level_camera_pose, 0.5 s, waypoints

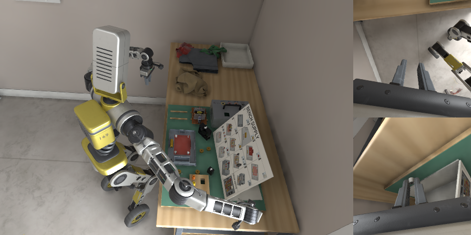R 398 1127 402, 27 85 44, -85 0 52, 12. L -128 1024 1156, 0 100 0, -35 0 -94, 25. Base. Camera 1988, 4 76 64, 100 -5 0
R600782350527585544415500552012 L468756539500600500465500406025 B500500500

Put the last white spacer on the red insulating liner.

R597754348527585544415500552000 B500500501
